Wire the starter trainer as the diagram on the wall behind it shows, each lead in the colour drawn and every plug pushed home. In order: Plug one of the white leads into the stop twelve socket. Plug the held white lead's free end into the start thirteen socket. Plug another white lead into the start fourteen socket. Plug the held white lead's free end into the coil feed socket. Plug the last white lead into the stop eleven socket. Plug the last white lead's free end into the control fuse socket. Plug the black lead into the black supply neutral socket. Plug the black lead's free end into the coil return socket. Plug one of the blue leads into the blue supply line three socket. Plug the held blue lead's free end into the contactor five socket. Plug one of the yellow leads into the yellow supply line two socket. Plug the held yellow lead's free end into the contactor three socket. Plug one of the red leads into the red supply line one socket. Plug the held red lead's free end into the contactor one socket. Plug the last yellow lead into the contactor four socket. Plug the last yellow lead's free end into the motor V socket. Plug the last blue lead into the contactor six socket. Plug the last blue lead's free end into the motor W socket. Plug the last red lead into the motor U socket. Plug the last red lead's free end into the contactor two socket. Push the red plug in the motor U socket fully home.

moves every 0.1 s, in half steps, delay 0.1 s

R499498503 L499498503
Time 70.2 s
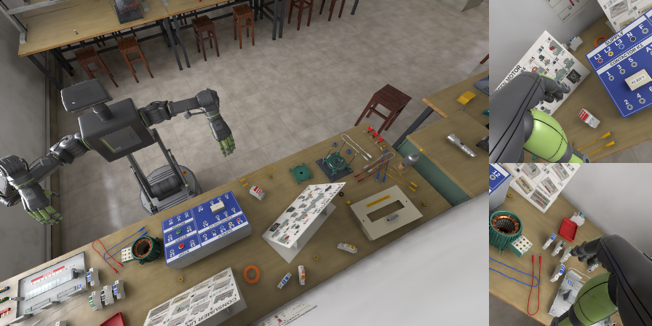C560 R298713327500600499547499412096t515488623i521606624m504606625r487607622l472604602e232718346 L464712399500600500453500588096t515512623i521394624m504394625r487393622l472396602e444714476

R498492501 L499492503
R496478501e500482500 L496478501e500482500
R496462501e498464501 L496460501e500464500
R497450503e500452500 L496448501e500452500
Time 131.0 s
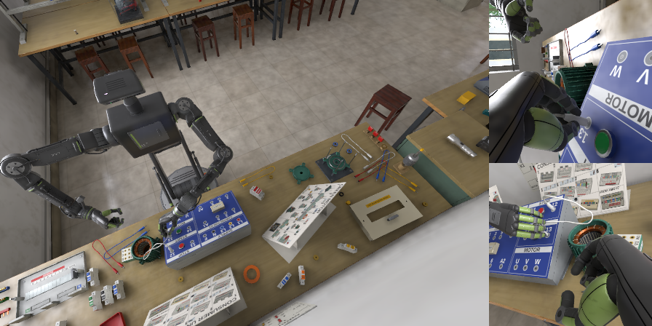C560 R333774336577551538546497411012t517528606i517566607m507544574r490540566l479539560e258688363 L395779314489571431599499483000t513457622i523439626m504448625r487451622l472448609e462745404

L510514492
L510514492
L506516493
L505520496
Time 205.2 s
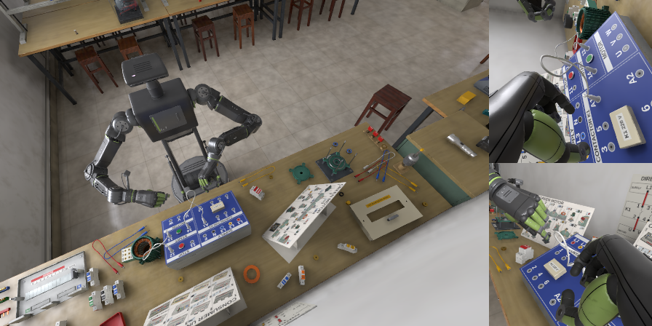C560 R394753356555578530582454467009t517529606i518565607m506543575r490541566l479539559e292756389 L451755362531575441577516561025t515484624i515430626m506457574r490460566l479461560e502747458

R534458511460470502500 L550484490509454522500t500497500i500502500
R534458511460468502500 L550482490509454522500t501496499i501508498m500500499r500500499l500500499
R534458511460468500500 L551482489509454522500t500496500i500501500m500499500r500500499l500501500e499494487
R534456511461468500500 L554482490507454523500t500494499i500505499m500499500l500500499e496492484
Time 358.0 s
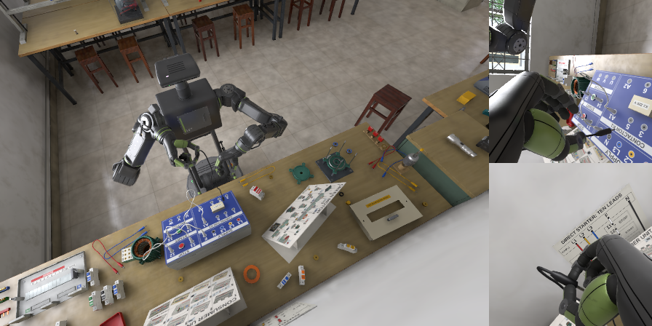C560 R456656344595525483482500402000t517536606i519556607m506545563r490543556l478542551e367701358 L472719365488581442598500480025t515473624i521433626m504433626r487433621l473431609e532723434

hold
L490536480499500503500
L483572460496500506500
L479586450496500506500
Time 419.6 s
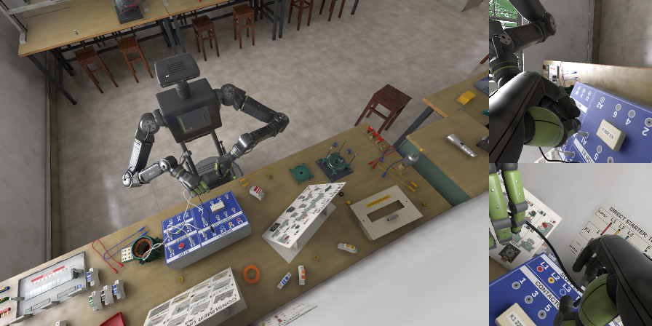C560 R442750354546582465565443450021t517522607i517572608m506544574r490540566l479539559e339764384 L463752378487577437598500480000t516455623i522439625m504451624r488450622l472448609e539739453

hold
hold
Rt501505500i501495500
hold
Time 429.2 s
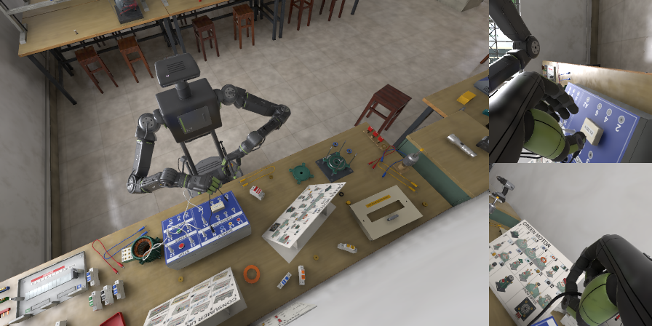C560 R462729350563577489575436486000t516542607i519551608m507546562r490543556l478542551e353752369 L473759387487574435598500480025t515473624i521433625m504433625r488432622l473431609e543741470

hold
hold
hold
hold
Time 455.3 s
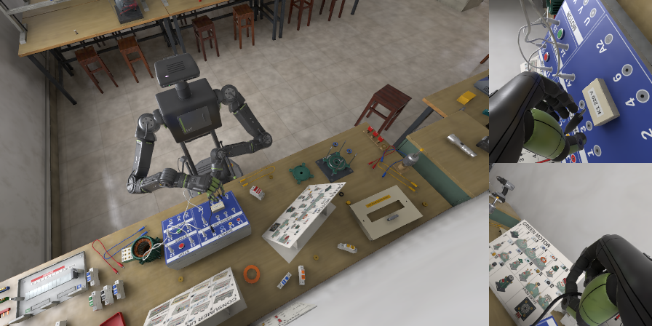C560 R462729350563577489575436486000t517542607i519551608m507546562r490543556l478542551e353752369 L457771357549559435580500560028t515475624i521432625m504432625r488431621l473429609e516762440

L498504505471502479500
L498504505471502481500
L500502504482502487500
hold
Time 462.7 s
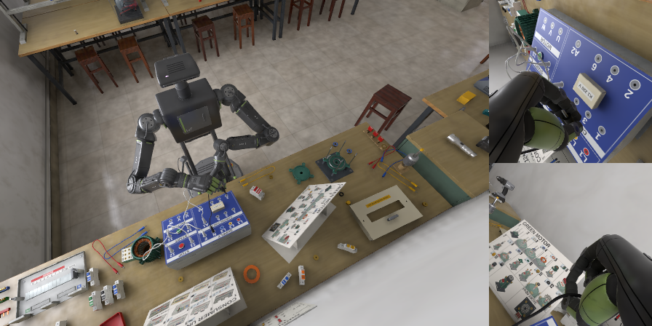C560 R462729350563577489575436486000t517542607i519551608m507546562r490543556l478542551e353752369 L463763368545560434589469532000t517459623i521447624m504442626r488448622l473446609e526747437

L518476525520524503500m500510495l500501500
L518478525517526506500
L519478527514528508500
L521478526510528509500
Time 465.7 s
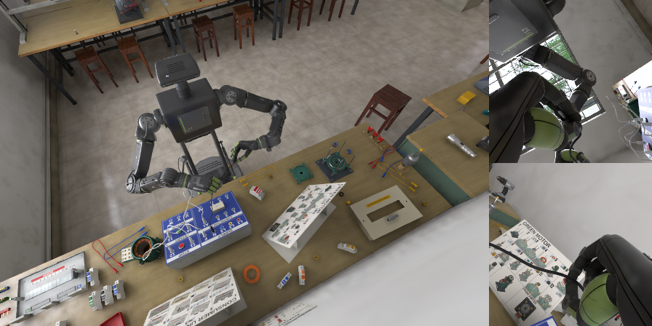C560 R462729350563577488575436486000t516542607i520550608m507545563r490543556l478542551e353751369 L480743395443520421581497441000t516459624i521448624m504442626r488448622l473447609e541749487

hold
L496498501
hold
hold
hold
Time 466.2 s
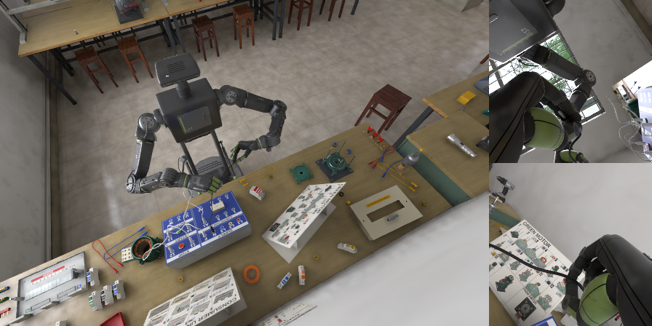C560 R462729350563577489575436486000t516542607i520550608m507545563r490543556l478542551e353751369 L479743395443520421581497441000t516459624i521448624m504442626r488448622l473447609e541749487

hold
Li500500499m501513493
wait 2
Lm500511494
hold
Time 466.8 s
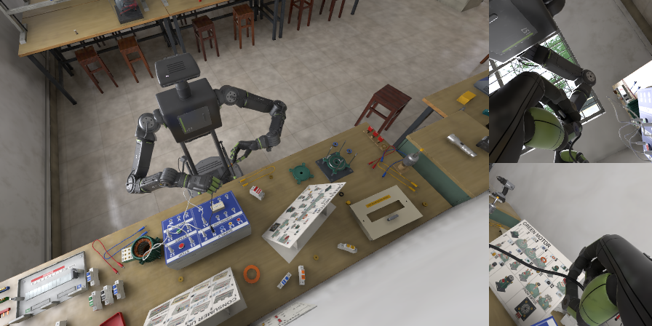C560 R462729350563577489575436486000t516542607i520550608m507545563r490543556l478542551e353751369 L479743395443520421581497441000t516459624i521447624m504442626r488448622l473447609e541749487

hold
Li500501500m501513493
hold
hold
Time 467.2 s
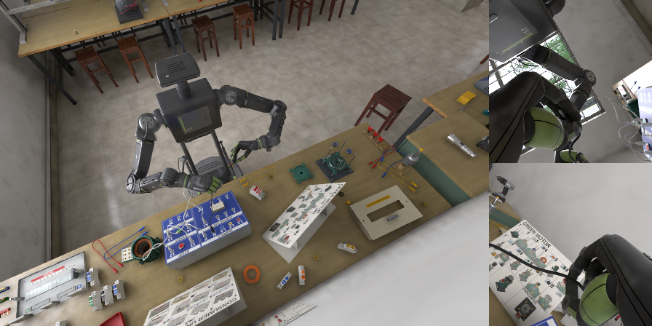C560 R462729350563577489575436486000t516542607i520550608m507545563r490543556l478542551e353751369 L479743395443520421581497441000t516458624i521447624m504442626r488448622l473447609e541749487

hold
hold
L501498508
L505498513
L504498511
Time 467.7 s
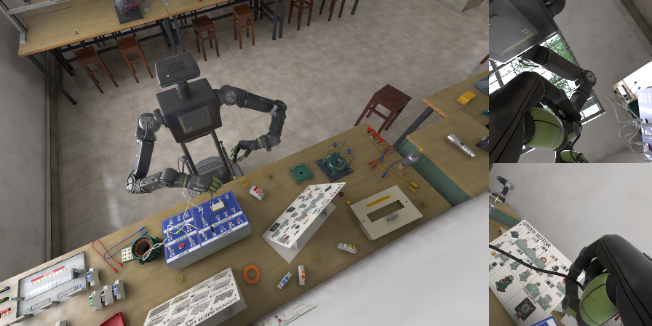C560 R462730350563577489575436486000t516542607i520550608m507545563r490543556l478542551e353751369 L480743396443520420581497441000t516458624i521447624m504442626r488448622l473447609e541749488

hold
hold
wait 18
Lt495490496i500500501
hold
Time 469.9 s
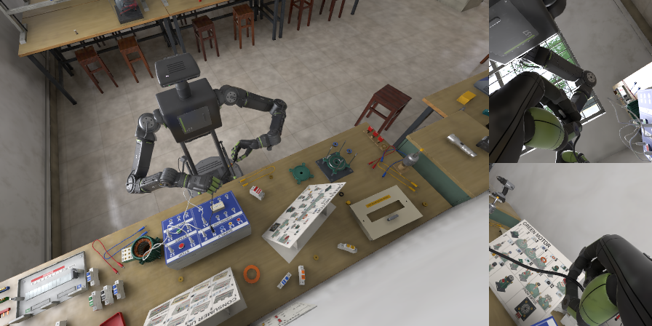C560 R462729350563577488575436486000t516542607i520550608m507545563r490543556l478542551e353751369 L480743396443520421581497441000t516458624i521447624m504442626r488448622l473447609e541749489

hold
Li500502499
hold
hold
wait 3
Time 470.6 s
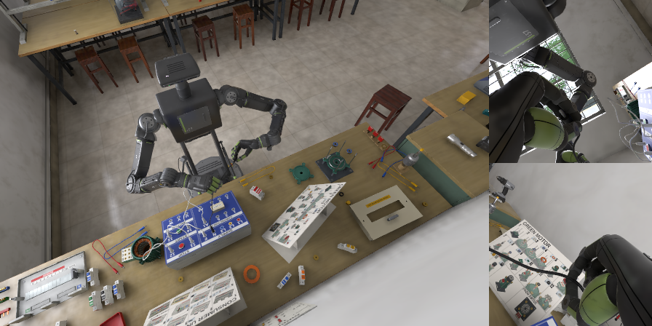C560 R462729350563577488575436486000t516542607i520550608m507545563r490543556l478542551e353751369 L480743396443520421581497441000t516458624i521447625m504442626r488448622l473447609e541749489

L500498506
L502500510e497506508
L501500508e495508504
hold
L499498503
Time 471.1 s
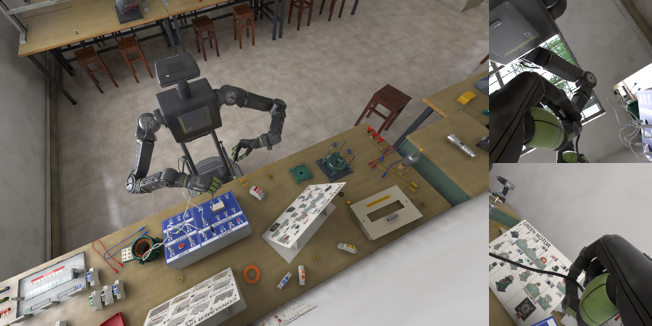C560 R462730350563577489575436486000t516542607i520550608m507545563r490543556l478542551e353752369 L481743397443520421581497441000t516458624i521447625m504442626r488448622l473447609e540749490

hold
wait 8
L500498504
L501500508e495510504
hold
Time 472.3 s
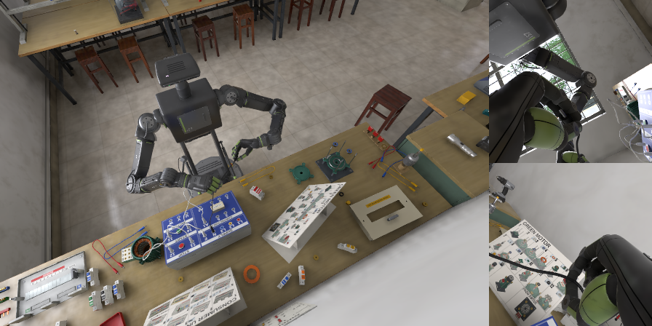C560 R462730350563577488575436486000t516542607i520550608m507545563r490543556l478542551e353752369 L481743398443520420581497441000t516458624i521447625m504442626r488448622l473447609e540750491

hold
hold
hold
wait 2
R500486511 L491494488
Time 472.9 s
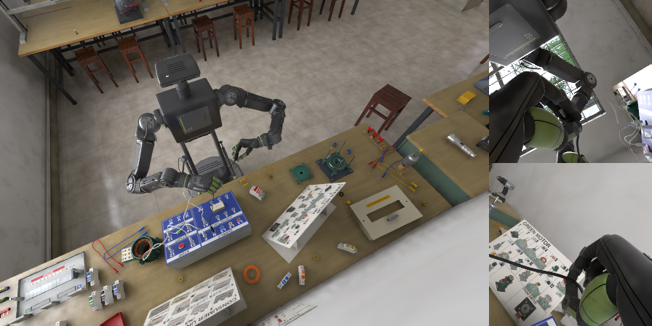C560 R462730350563577488575436486000t516541607i520550608m507545563r490543556l478542551e353752369 L481743398443520421581497441000t516459624i521447625m504442626r488448622l473447609e540751491

R501476521t503512493i502489492 L482490475t496487494m501514492
R501470525t503513492i502488491 L476490471i500502499
R501472525 L474492471
R503472525 L472494472
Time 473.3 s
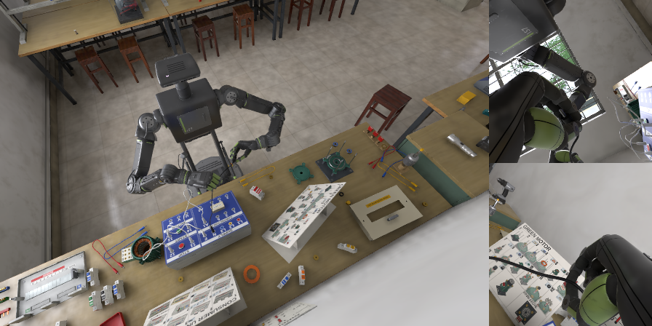C560 R463725354563577488575436486000t516542607i519551608m507545563r490543556l478542551e355750367 L478742393443520421581497441000t516458623i521447624m503442625r488448622l473447609e539753483

R502474523 L474494476t497490496m502511494
R500482517 L484494487t499497499i500501500m501504499
L494496496t500501500i500499500m500499500r500499500l500499500
R499498503 Lt500503500i500496500m499497500r500496500l500496500
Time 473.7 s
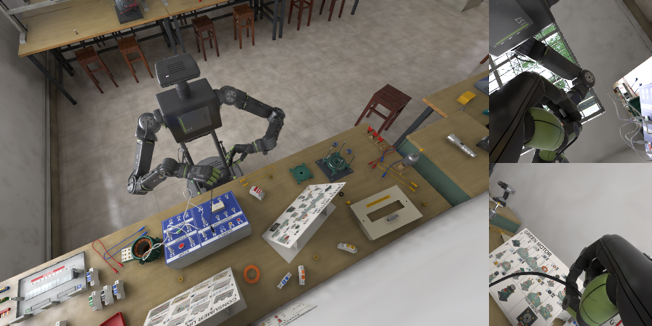C560 R463721357563577488575436486000t516542607i520551608m507545563r490543556l478542551e357748366 L474741388443520420581497441000t517459623i522446625m503441626r488448622l473447609e538755478

Lt499505500i500494500m499495499r500494500l500494500
Lt499515501i500487501m500490499r500487500l500487500
Lt499514501i500489501m501491500l499487500
Li500492501m501495501r500490500l500490500
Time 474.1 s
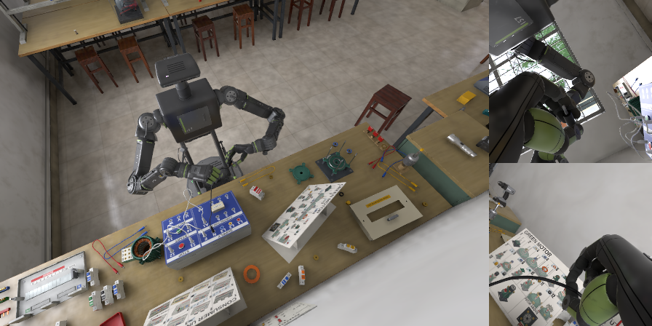C560 R463721357563577488575436486000t516542607i520551608m507545563r490543556l478542551e357748366 L474741388443520420581497441018t516468624i522437625m502434625r488439621l473437609e538755478

Lm501499500r500494500l500494500
hold
Li499499500
hold
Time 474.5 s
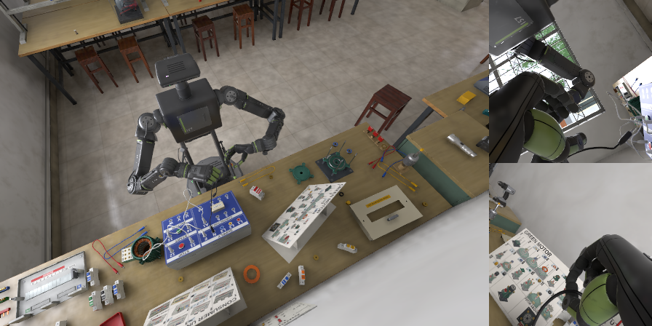C560 R463721357563577488575436486000t516542607i520551608m507545563r490543556l478542551e357748366 L474741388443520420581497441029t515475624i522432626m504431625r488431621l473429609e538755478

L500498506t500499500i500501500r500502500l500502500
L508494521t500494499i500504499m500501500
L513490534502500499500t500498500i500502500m500502500
L513492536506498498500t500493499i500504499e515476539
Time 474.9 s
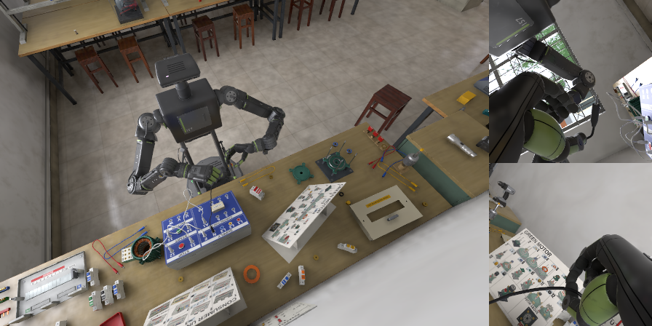C560 R463721357563577488575436486000t516542607i520551608m507545563r490543556l478542551e357748366 L475741391443520420581497441025t515472624i521434625m504431625r488432621l473430609e539753482

L506498528509494496500t500502500i500499500m500499500
L493508511515488494500m500501500
L481518494522484491500
L473526485528482489500
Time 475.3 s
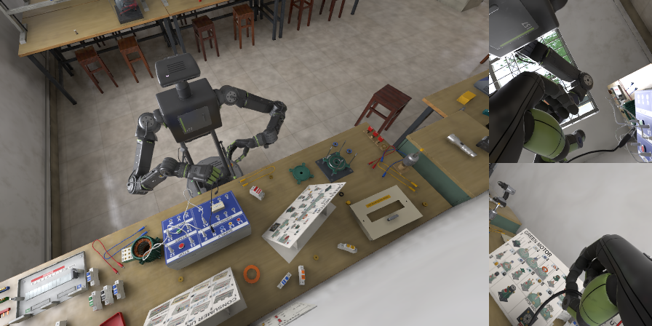C560 R463721358563577488575436486000t516542607i520551608m507545563r490543556l478542551e357748366 L476742395449529419584500447025t515473624i521434625m504432625r488433621l473431609e541749485

L469528480529480487500
L467530476529478487500
L467530476530478489500
L466530479530478489500
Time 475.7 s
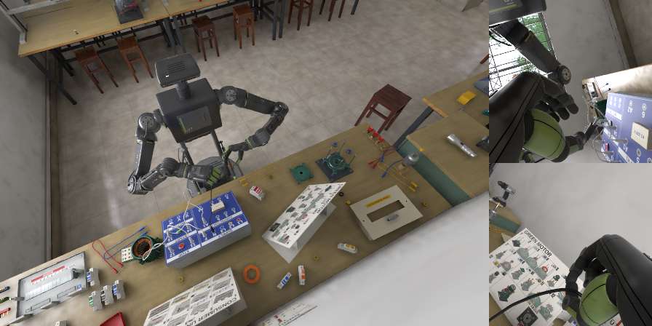C560 R463721357563577488575436486000t516542607i520551608m507545563r490543556l478542551e357748366 L470750390465551421592502461025t515474624i521433625m504433625r488433621l473431609e542746477

L466530477531478486500
L467530476531480486500
L470528477528480489500
L480516486517486494500
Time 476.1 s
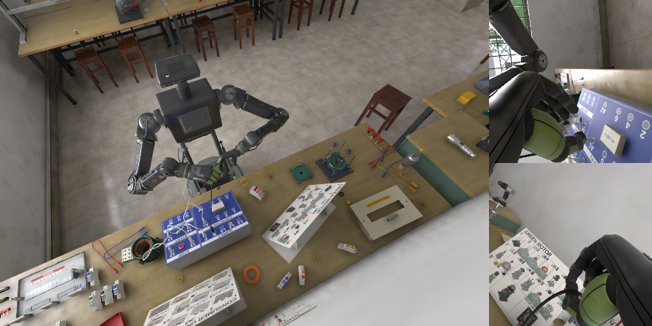C560 R463721357563577488575436486000t516542607i520551608m507545563r490543556l478542551e357748366 L464758384483570431597501476025t515474624i521433625m504433625r488433621l473431609e540746462

hold
L500498504502500499500
hold
hold
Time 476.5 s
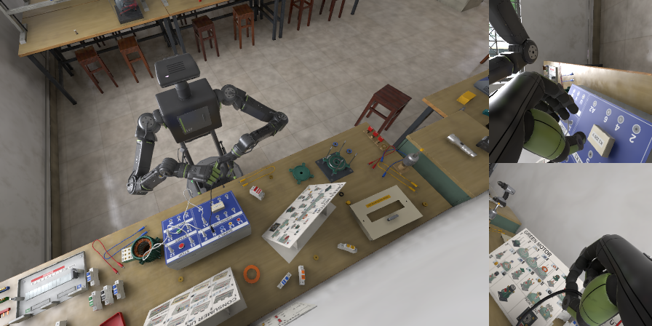C560 R463721357563576488575436486000t516542607i520551608m507545563r490543556l478542551e357748366 L463759383487574434598500480025t515474624i521433625m504433625r488433621l473431609e539746460

hold
hold
hold
hold
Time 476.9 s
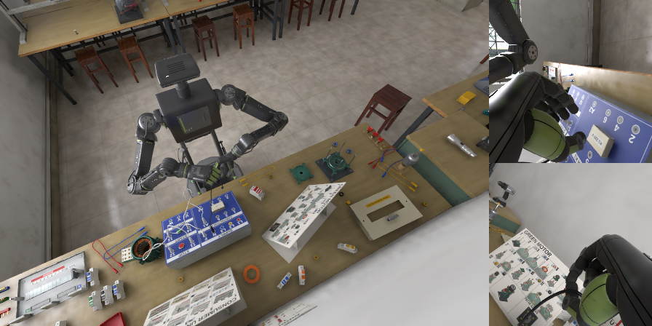C560 R463721357563577488575436486000t516542607i520551608m507545563r490543556l478542551e357748366 L463759383487574434598500480025t515474624i521433625m504433625r488433621l473431609e539746460

hold
hold
hold
hold
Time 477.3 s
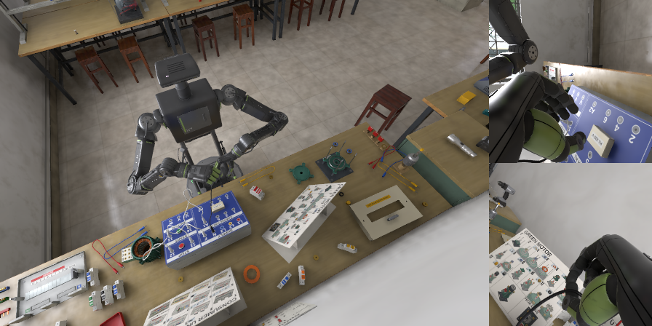C560 R463721357563577488575436486000t516542607i520551608m507545563r490543556l478542551e357748366 L463759383487574434598500480025t515474624i521433625m504433625r488433621l473431609e539746460

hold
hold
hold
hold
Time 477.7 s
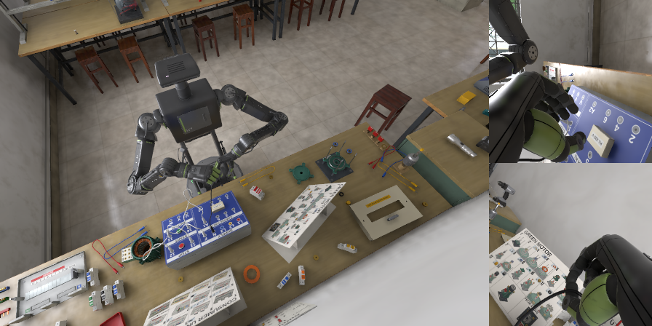C560 R463721357563577488575436486000t516542607i520551608m507545563r490543556l478542551e357748366 L463759383487574434598500480025t515474624i521433625m504433625r488433621l473431609e539746460

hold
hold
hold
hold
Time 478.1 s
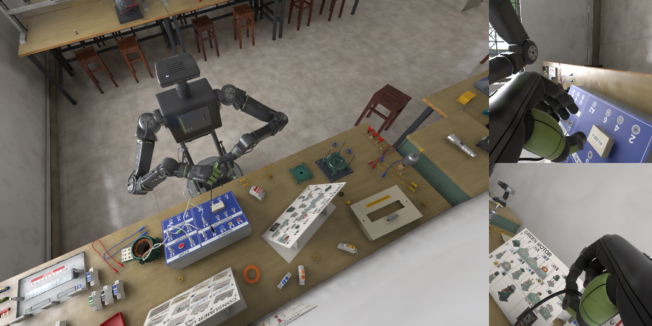C560 R463721357563577488575436486000t516542607i520551608m507545563r490543556l478542551e357748366 L463759383487574434598500480025t515474624i521433625m504433625r488433621l473431609e539746460

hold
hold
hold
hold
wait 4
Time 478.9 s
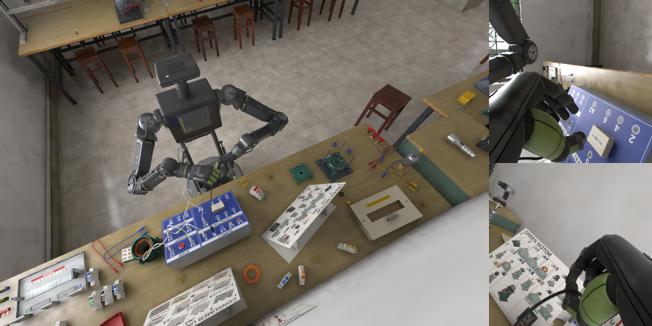C560 R463721357563577488575436486000t516542607i520551608m507545563r490543556l478542551e357748366 L463759383487574434598500480025t515474624i521433625m504433625r488433621l473431609e539746460

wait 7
R494498502500498500500 L496498500498500501500
R481498505500488500500 L485494493494502502500
R462498506500480500500 L472488487491506505500
R451496506500476500500 L466484485488508507500
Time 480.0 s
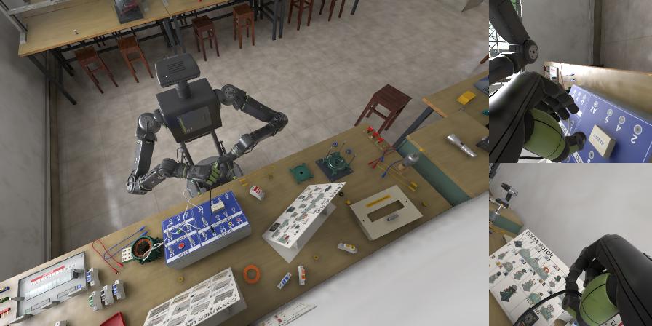C560 R461721358564577492576436490000t516542607i520551608m507545563r490543556l478542551e352748367 L461759382485572433598501479025t515474624i521433625m504433625r488433621l473431609e538747458

R451496506500474500500 L466484483485506506500
R455496504500474500500 L466486483487506505500
R456498502500474500500 L466486483488506507500
R454498498500474500500 L468486484488506507500
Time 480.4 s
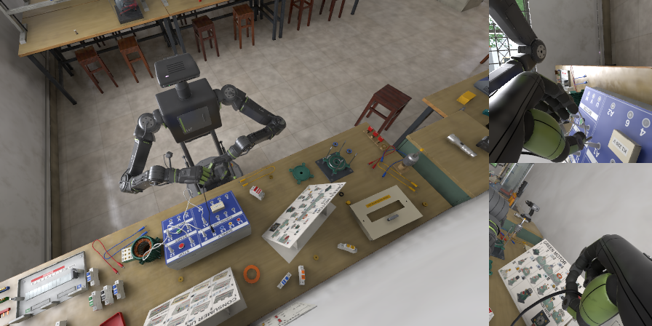C560 R450721359564577504576436505000t516542607i520551608m507545563r490543556l478542551e345747369 L453755378478565427596503474025t515474624i521433625m504433625r488433621l473431609e534750453

R454498496500474500500 L468486484488506507500
R455496494500474500500 L466486485487508505500
R456496491500474500500 L466486485485508506500
R457498488500474500500 L466484485486506508500
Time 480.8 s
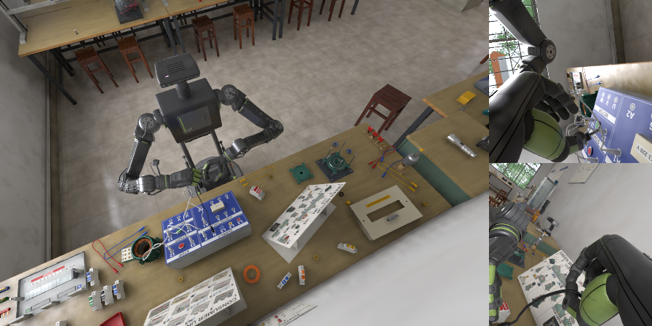C560 R441721358563576516574435519000t516542607i520551608m507545563r490543556l478542551e344748370 L446752373472557423595504468025t515474624i521433625m504433625r488433621l473431609e531752449

R458498486498474501500 L468486484488506507500
R459498483498474501500 L468486484487506505500
R461496483501474502500 L468486484487506505500
R461496481501474502500 L468484482486506508500
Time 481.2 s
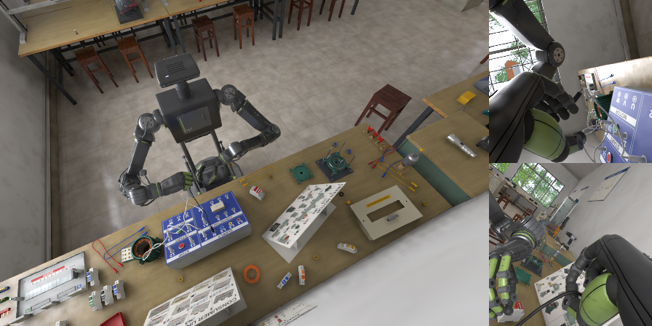C560 R431721354558576528569435533000t516542607i520551608m507545563r490543556l478542551e346746368 L439749369466548419593505464025t515474624i521433625m504433625r488433621l473431609e526755444

R462496478498474501500 L468484482486506508500
R465498475498474501500 L466484485488508507500
R467498476500476500500 L471486485489506504500
R480498486500484500500 L482490492493504503500
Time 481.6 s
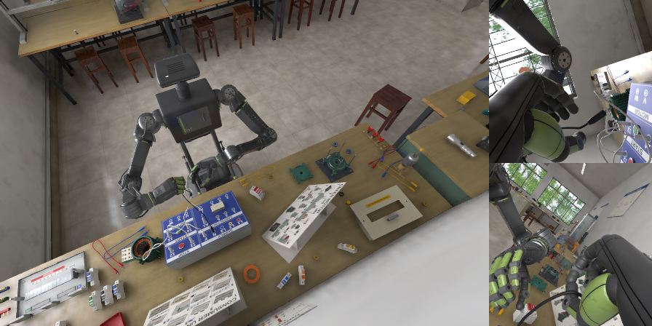C560 R423721349552576539561435546000t516542607i520551608m507545563r490543556l478542551e351742365 L431746365459539417591506458025t515474624i521433625m504433625r488433621l473431609e521757440

hold
L500498504498500501500
L502498506
hold
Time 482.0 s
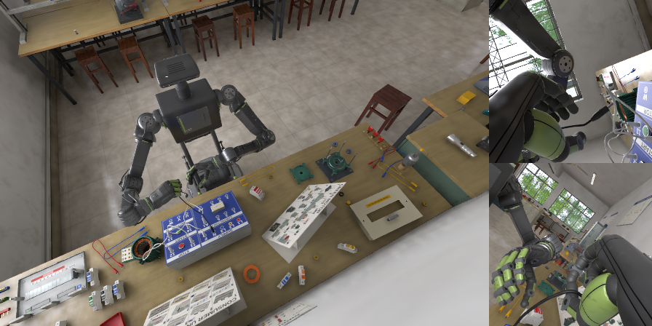C560 R421721348550576541558435549000t516542607i520551608m507545563r490543556l478542551e352741364 L430746364458536417590505457025t515474624i521433625m504433625r488433621l473431609e520758439

hold
hold
hold
R503498503 L503498503
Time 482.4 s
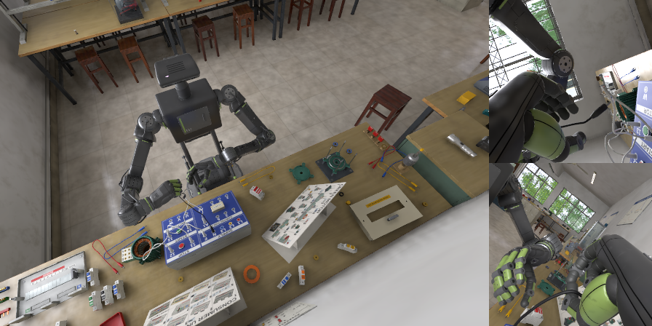C560 R421721348550576541558435549000t516542607i520551608m507545563r490543556l478542551e352741364 L430746364458536417590505457025t515474624i521433625m504433625r488433621l473431609e520757439

hold
hold
hold
hold
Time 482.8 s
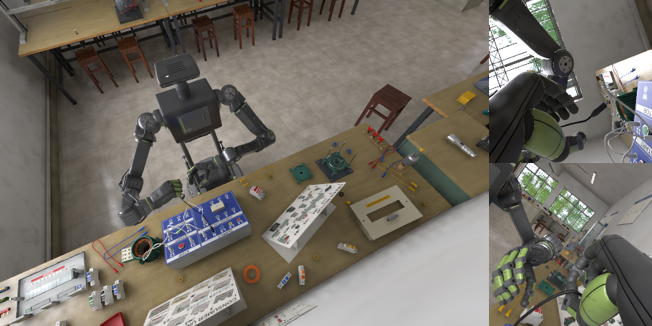C560 R421721348550576541559435549000t516542607i520551608m507545563r490543556l478542551e352741364 L430746364458536417590505457025t515474624i521433625m504433625r488433621l473431609e521757439

hold
hold
hold
hold
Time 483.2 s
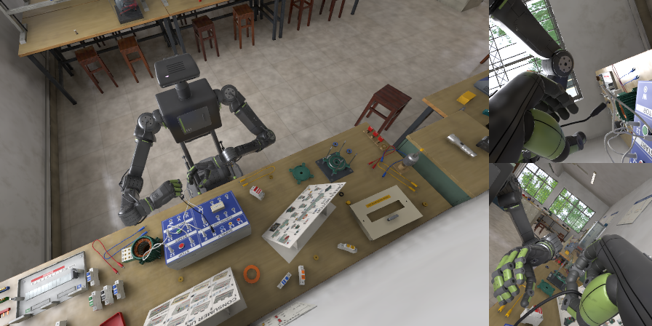C560 R421721348550576541559435549000t516542607i520551608m507545563r490543556l478542551e352741364 L430746364458536417590505457025t515474624i521433625m504433625r488433621l473431609e521757439

hold
hold
hold
hold
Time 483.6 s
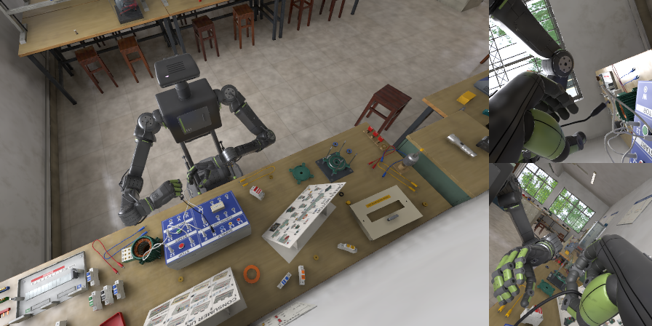C560 R421721348550576541559435549000t516542607i520551608m507545563r490543556l478542551e352741364 L430746364458536417590505457025t515474624i521433625m504433625r488433621l473431609e521757439

hold
hold
hold
hold
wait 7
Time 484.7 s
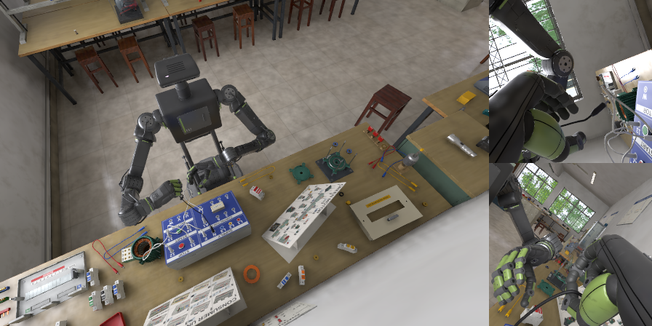C560 R421721348550576541559435549000t516542607i520551608m507545563r490543556l478542551e352741364 L430746364458536417590505457025t515474624i521433625m504433625r488433621l473431609e521757439

hold
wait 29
L488512490511516502500
L472524476524532502500
L465528469527536503500
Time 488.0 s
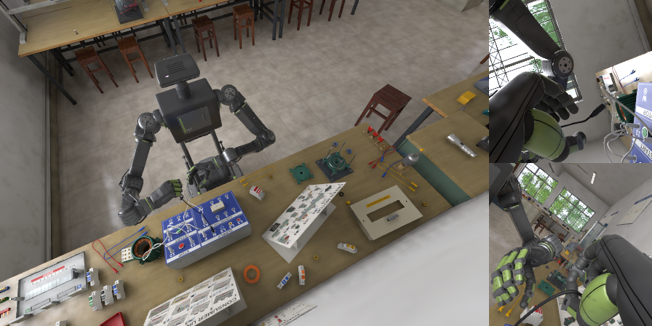C560 R421721348550576541559435549000t516542607i520551608m507545563r490543556l478542551e352741364 L428748363452541422587509451025t515474624i521433625m504433625r488433621l473431609e517757435

L465526469525532503500
L469520473519526504500
L472514476513518501500
L475508479506510500500
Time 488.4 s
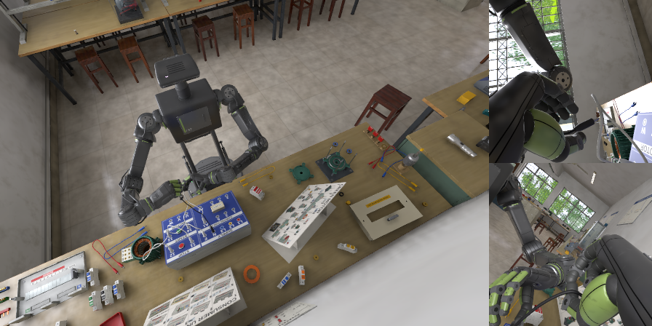C560 R421721348550576541559435549000t516542607i520551608m507545563r490543556l478542551e352741364 L420754357435550443573521435025t515474624i521433625m504433625r488433621l473431609e505755424

L476506481504504499500
L478504481
L480502482500500500500
L488500490
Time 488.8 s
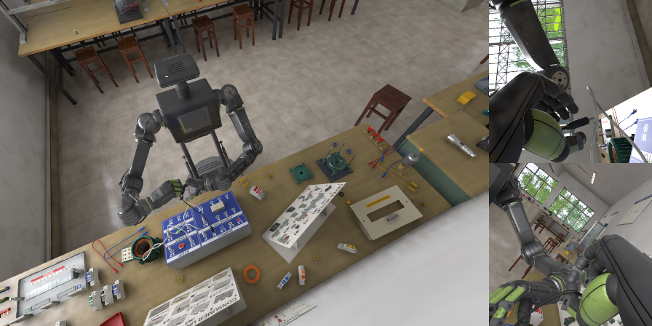C560 R421721348550576541559435549000t516542607i520551608m507545563r490543556l478542551e352741364 L414755352433552447571522433025t515474624i521433625m504433625r488433621l473431609e499753420

hold
hold
hold
hold
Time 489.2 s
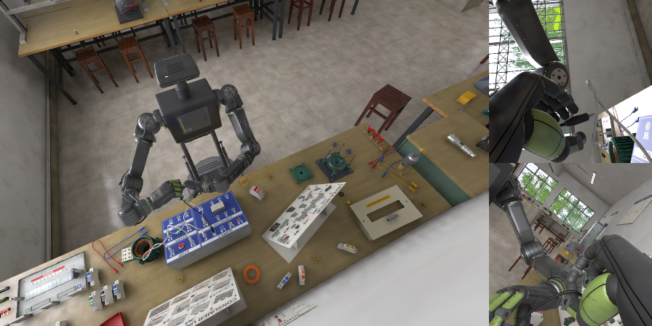C560 R421721348550576541559435549000t516542607i520551608m507545563r490543556l478542551e352741364 L413756351433552447571522433025t515474624i521433625m504433625r488433621l473431609e498753420

hold
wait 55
L497498503
L495498504t500497500i500504500m500504500r500505500l500505500
hold
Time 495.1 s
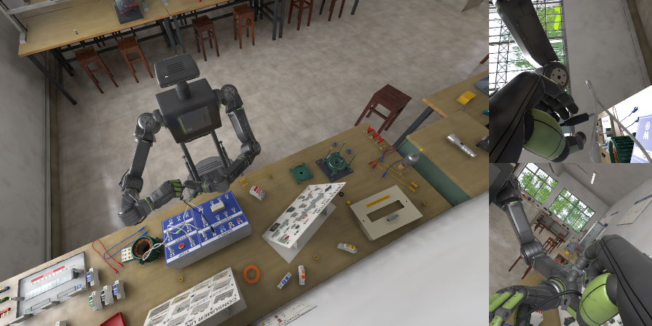C560 R421721348550576541559435549000t516542607i520551608m507545563r490543556l478542551e352741364 L413756351433552447571522433025t515474624i521433625m504434625r488433621l473431609e498753419

Li500504500m500504500r500505500l500505500
Lt500497500i500504500m500504500r500505500l500506500
Li500504500m500504500r500505500l500506500
Lt500497500i500504500m500504500r500505500l500506500
